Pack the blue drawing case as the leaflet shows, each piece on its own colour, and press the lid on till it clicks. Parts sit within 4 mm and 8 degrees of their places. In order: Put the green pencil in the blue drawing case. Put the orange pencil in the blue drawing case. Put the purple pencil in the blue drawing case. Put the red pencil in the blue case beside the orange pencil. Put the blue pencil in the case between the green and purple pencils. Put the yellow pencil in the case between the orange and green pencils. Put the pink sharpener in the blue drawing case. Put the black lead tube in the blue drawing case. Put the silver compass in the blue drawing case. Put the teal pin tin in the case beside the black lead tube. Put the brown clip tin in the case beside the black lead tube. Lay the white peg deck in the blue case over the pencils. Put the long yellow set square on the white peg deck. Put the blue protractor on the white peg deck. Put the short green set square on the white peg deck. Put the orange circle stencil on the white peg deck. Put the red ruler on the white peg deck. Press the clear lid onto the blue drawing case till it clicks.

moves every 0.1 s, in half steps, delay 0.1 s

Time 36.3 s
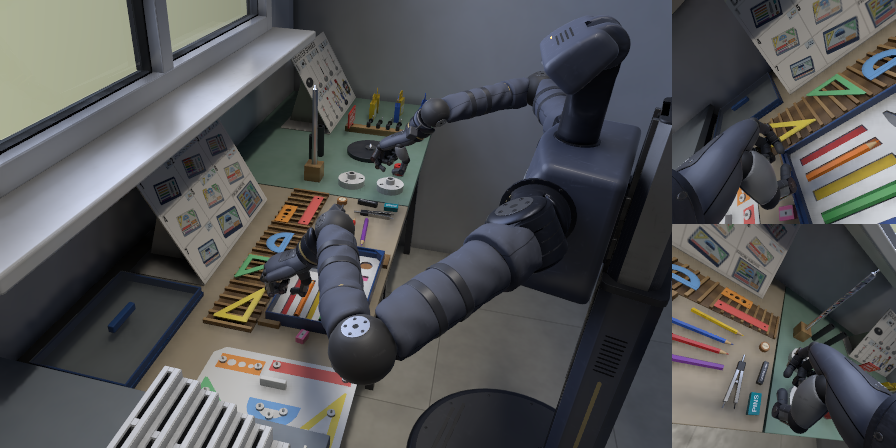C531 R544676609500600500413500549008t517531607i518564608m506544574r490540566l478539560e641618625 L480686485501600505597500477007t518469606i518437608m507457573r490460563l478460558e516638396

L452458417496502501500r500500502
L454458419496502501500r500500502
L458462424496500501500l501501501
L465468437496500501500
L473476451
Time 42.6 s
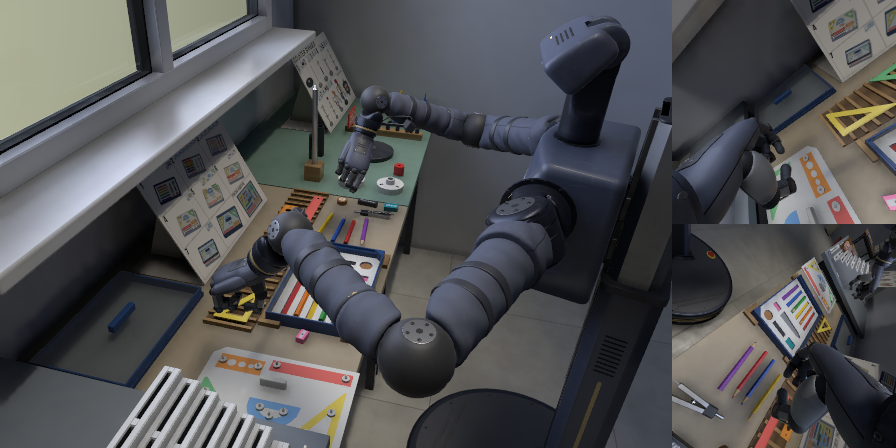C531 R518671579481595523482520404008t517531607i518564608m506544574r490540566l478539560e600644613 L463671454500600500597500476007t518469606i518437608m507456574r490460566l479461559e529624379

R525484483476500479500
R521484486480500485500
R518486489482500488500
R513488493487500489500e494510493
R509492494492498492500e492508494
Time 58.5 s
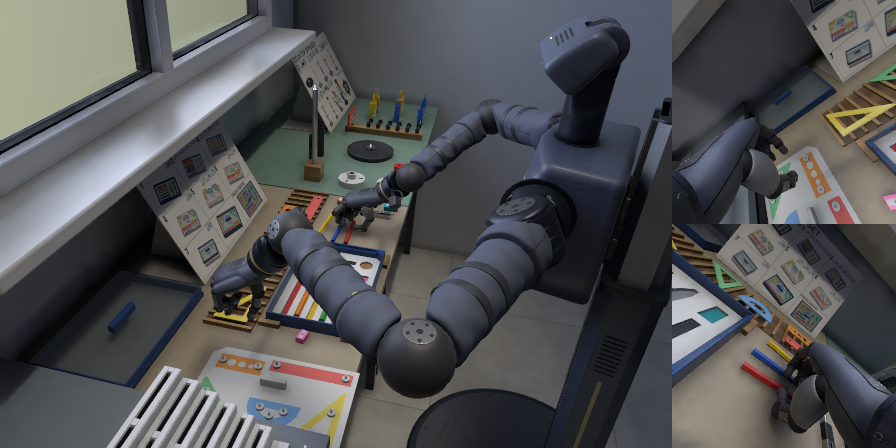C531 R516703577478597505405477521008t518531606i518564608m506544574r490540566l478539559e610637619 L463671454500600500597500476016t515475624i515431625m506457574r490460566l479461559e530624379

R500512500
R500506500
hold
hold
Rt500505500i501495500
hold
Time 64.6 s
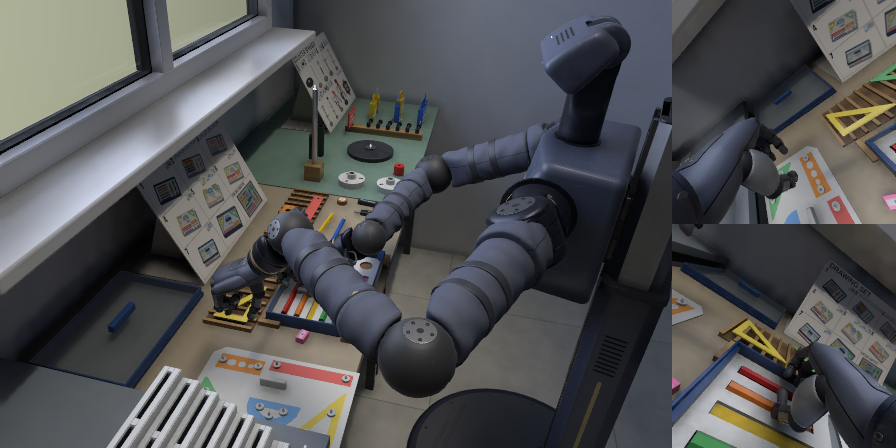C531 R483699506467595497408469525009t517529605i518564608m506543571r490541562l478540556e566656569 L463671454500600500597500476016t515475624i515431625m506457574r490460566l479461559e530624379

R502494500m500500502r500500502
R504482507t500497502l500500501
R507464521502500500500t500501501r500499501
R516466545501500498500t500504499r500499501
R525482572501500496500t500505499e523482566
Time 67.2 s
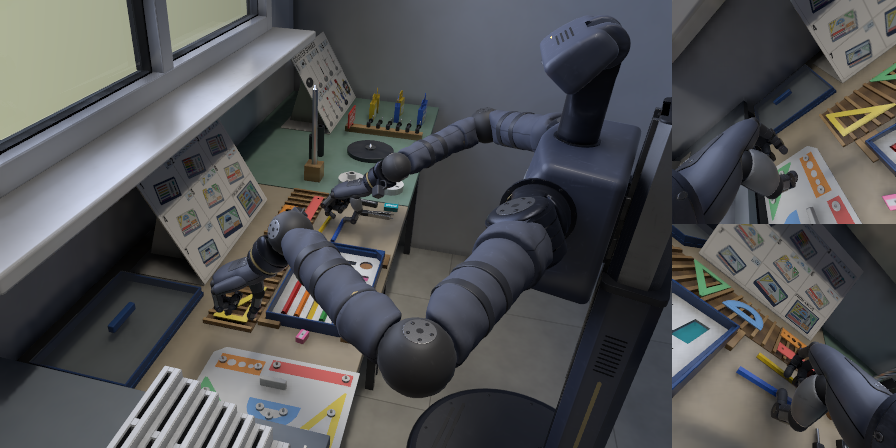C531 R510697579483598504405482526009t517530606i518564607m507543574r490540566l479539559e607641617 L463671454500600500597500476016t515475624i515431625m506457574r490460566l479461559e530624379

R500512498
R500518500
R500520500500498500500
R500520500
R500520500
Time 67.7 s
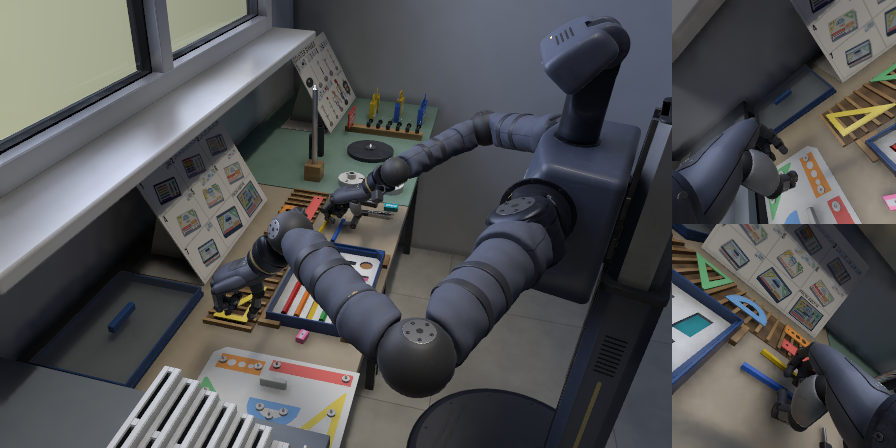C531 R509701579484599504405483526009t517530606i518564607m507543574r490540566l479539559e607643616 L463671454500600500597500476016t515475624i515431625m506457574r490460566l479461559e530624379

R500516500
R500510500
R500504500
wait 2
Rt500502500i500495500
hold
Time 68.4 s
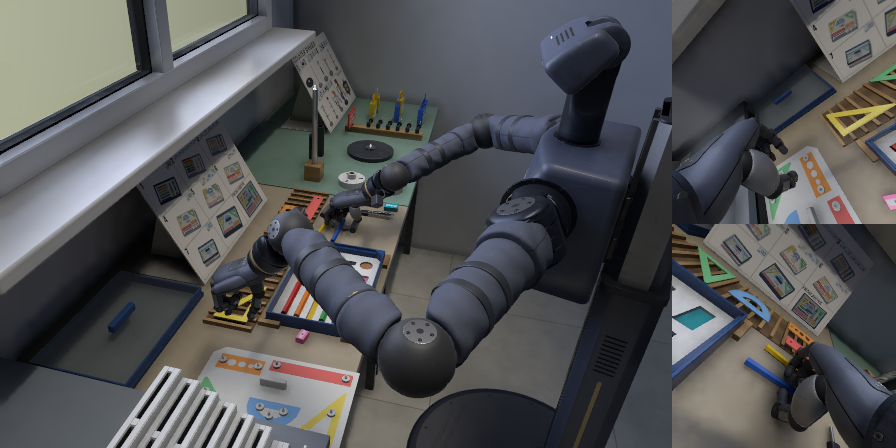C531 R509704579484599504405483526008t517531606i518564607m507543574r490540566l479539559e607645616 L463671454500600500597500476016t515475624i515431625m506457574r490460566l479461559e530624379

Rt500503500
R500502500t500503500i500495500
hold
Rt500503500i500495500
Rt500498500i500499500
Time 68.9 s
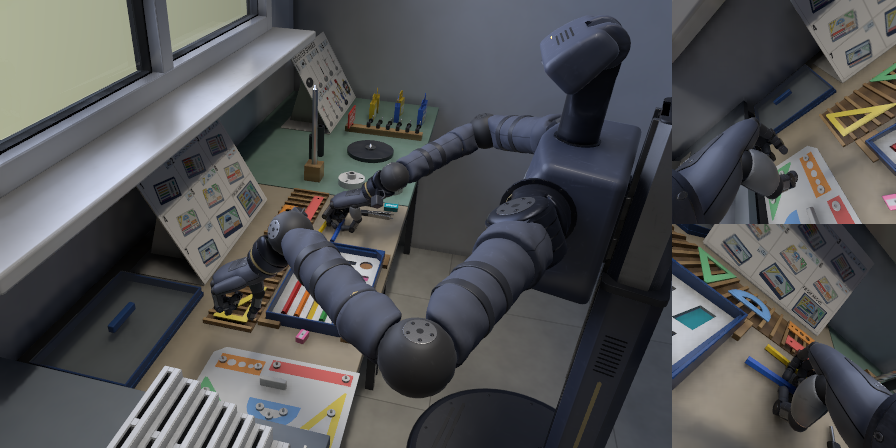C531 R510704579484599504405483526001t517534606i518558608m507543574r490540566l479539559e607645616 L463671454500600500597500476016t515475624i515431625m506457574r490460566l479461559e530624379

Rt501501499i501498498m500500499r500500499l500500499
R500502500t501502498i501497497m500500497r500500497l501500497
Rt501504498i501496498
R500496500t500503499m500500497r500500497
R500490500m500500497r500500497l500500498
R500476500m500500497l500500498
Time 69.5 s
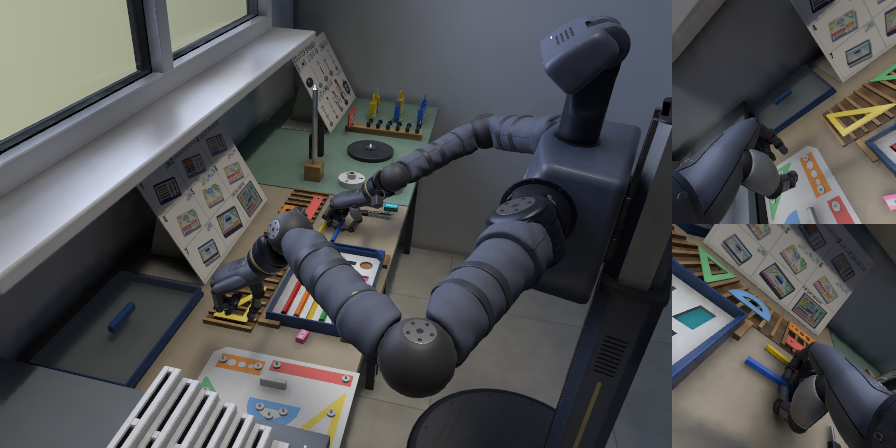C531 R509704579484599504405483526000t518535605i519556608m507543571r491540563l479539556e607645616 L463671454500600500597500476016t515475624i515431625m506457574r490460566l479461559e530624379

R500460498m500500497r500500497l500500498
R501450479500500498500
R501446448497500497500t500504499i500496498m500500497r499501498l500501498e470476495
R500452421497500497500e453480485 L500500500
R501470407497500495500
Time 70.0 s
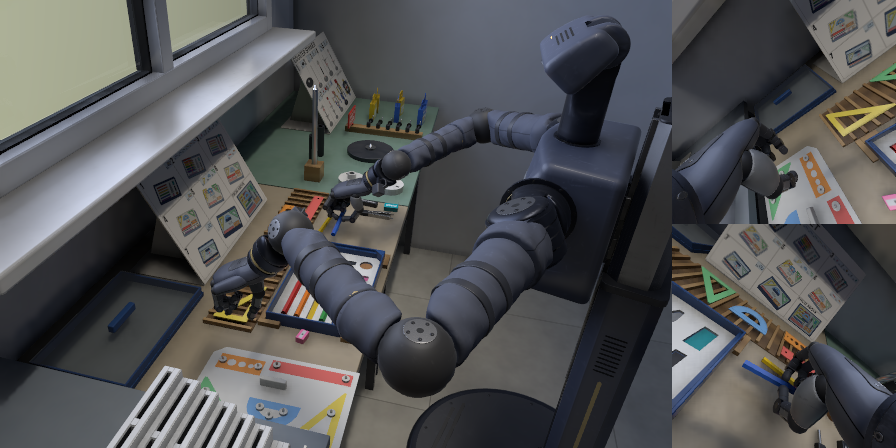C531 R510694574485599503405484526000t518535606i519556608m507544567r490540559l479539554e604640616 L463671454500600500597500476016t515475624i515431625m506457574r490460566l479461559e530624379

R499484401495498495500m500501498r500501499l500501499
R501494399494498493500
R503498398494500493500e437510456
R501498399495500495500e438508452
R501496401495498495500e441510447
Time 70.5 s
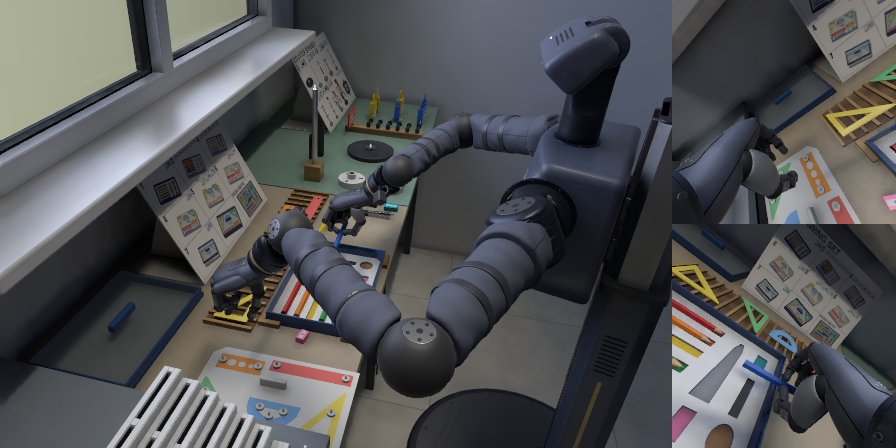C531 R510689546490599498404490526000t518535606i519556608m507545564r490541558l478541552e588642606 L463671454500600500597500476016t515475624i515431625m506457574r490460566l479461559e529624379

R501498401495498495500e443514440
R501498399495500495500e444514436
R503500398493500496500e447512431
R501504401495498495500
R502512404495498495500
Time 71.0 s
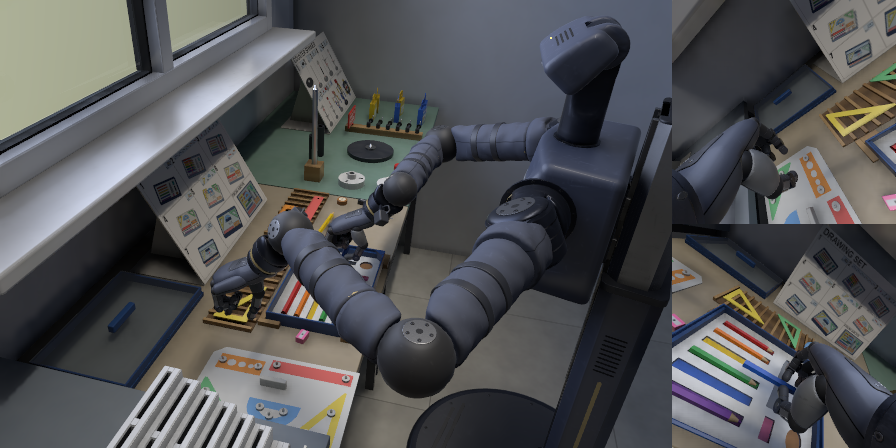C531 R511689518494600493403496526000t518535606i519556608m507545564r490541558l478541552e572645589 L463671454500600500597500476016t515475624i515431625m506457574r490460566l479461559e529624379

R502524419495500495500
R502534442495500497500
R501536465
R500532485e498510486
R501522496
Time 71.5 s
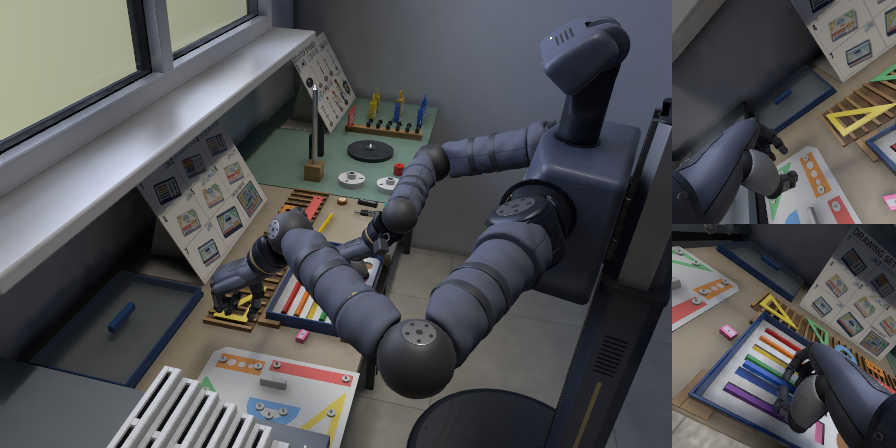C531 R511696499498599489403501525000t518535606i519556608m507545564r490541558l478541552e566651574 L463671454500600500597500476016t515475624i515431625m506457574r490460566l479461559e529624379

hold
hold
R500500502
hold
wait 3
R500502500500500502500
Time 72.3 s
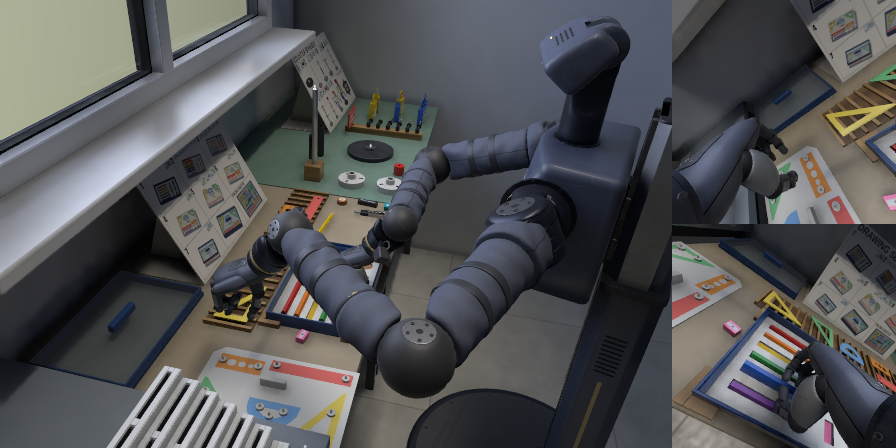C531 R511699498497599489403500525000t518535606i519556608m507545564r490541558l478541552e566652574 L463671454500600500597500476016t515475624i515431625m506457574r490460566l479461559e529624379

R500504500500500506500
R500508500500500508500
R498512500500500506500
R498514500499500504500
R500512502
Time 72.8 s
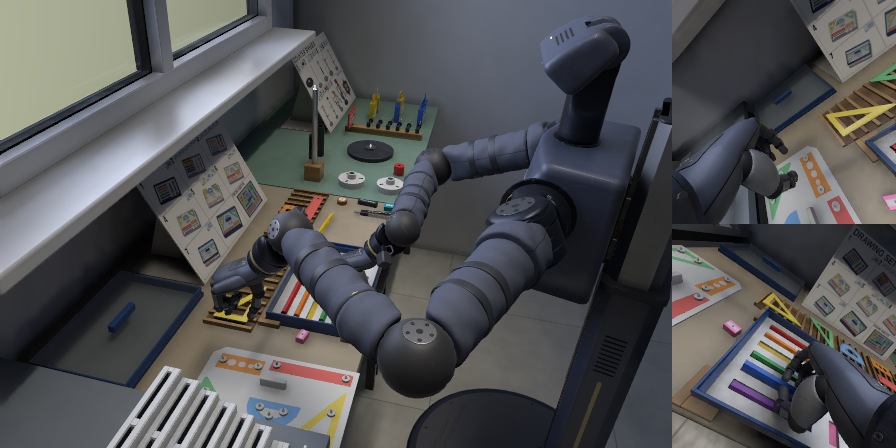C531 R511701498493599489403496525000t518535606i519556608m507545564r490541558l478541552e567653574 L463671454500600500597500476016t515475624i515431625m506457574r490460566l479461559e529624379

R500506502
R500502500
hold
hold
hold
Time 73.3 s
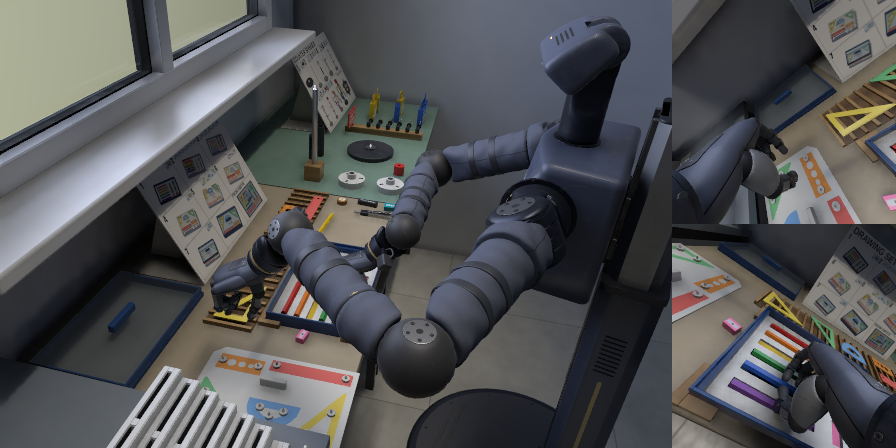C531 R511702498492599489403495525000t518535606i519556608m507545564r490541558l478541552e567654574 L463671454500600500597500476016t515475624i515431625m506457574r490460566l479461559e529624379

Rt500503499i501497499r500501500
Rt500501500i500499500
Rt500499500i500501500r500499500
Rt500497500i499502499r500499500
Rt500496500i499504499
Rt500495501i499505500
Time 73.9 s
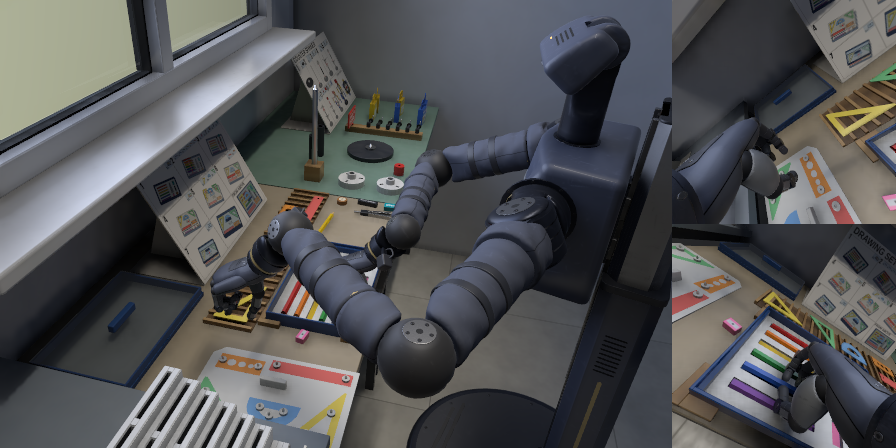C531 R511702498492599489403495525002t517534606i518557608m507545564r490541558l478541552e567654574 L463671454500600500597500476016t515475624i515431625m506457574r490460566l479461559e529624379

Rt500494502i499505500m500499504r500500503l500499503
Rt500495501m500500506r500499504
Ri500502500m500500506
Rt500497500m500500506l500500502
R502500500r500500502
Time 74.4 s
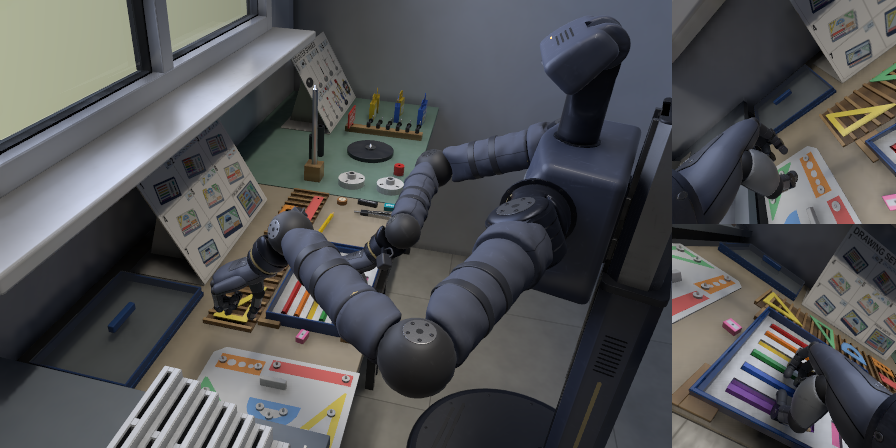C531 R511702498492599488403495525010t518528606i518563608m507544569r490540561l478540555e567654574 L463671454500600500597500476016t515475624i515431625m506457574r490460566l479461559e529624379

R502494500r500500502l500500502
R500486502m499500502r500500502
R498470515502500501500t500501500r500500502l500500502
R496462532t500503500m500500501r500500502
R493472560502502501500t500504500r500500502l501500501e514476546
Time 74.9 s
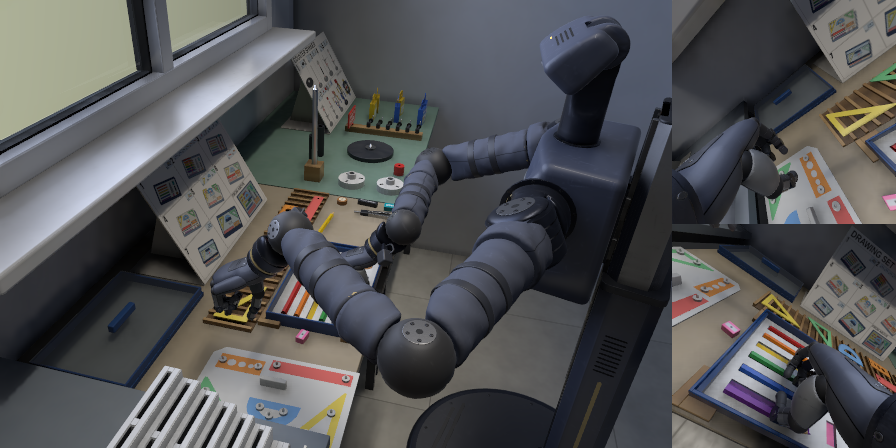C531 R511698500492599489403495525012t517527607i518564608m506544574r490540564l478540557e567653575 L463671454500600500597500476016t515475624i515431625m506457574r490460566l479461559e529624379

R491488587505502503500l501499502e527478563
R490496598505502503500l501500501e536482569
R489500600505502503500l500499501e542484566
R488500598505502503500e545486561
R490500598505502503500e545484556
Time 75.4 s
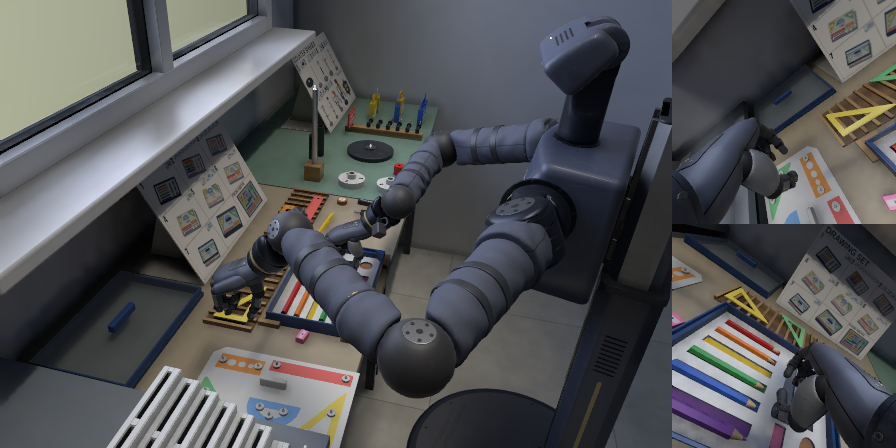C531 R508694522489599493404491526008t517531607i518564608m506544574r490540566l479539559e575647591 L463671454500600500597500476016t515475624i515431625m506457574r490460566l479461559e529624379

R488500598505504503500e544482553
R489500600505504503500
R489500600505502503500
R488498598507502502500
R488498598507504502500
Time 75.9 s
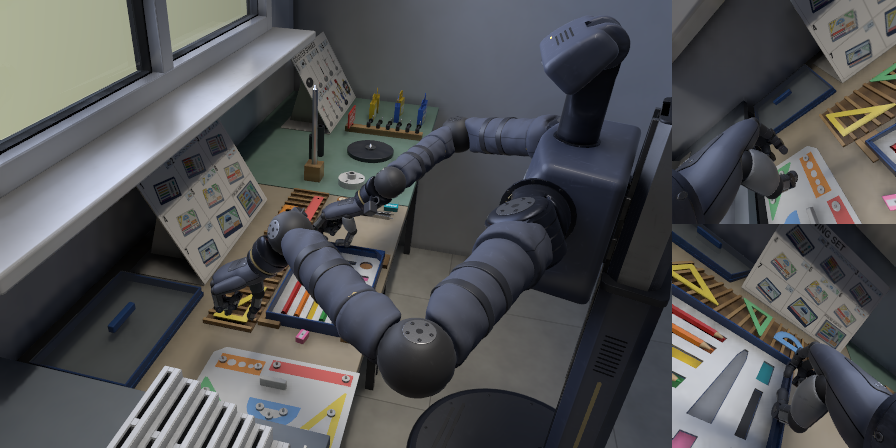C531 R504695550487599498405488528008t517531607i518564608m507544574r490540566l478539560e587643606 L463671454500600500597500476016t515475624i515431625m506457574r490460566l479461559e530624379

R490500598505504503500e539480531
R489500596505502503500
R490498589505502503500
R491502577
R493506562502502501500
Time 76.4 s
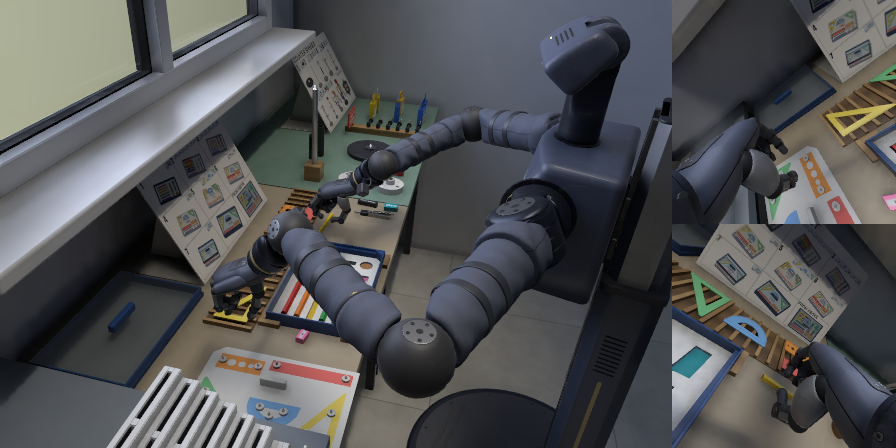C531 R501694576484599504406484530008t517531607i518564608m507544574r490540566l478539560e598639614 L463671454500600500597500476016t515475624i515431625m506457574r490460566l479461559e529624379

R495512538
R498516517502500501500
R500512506
hold
hold
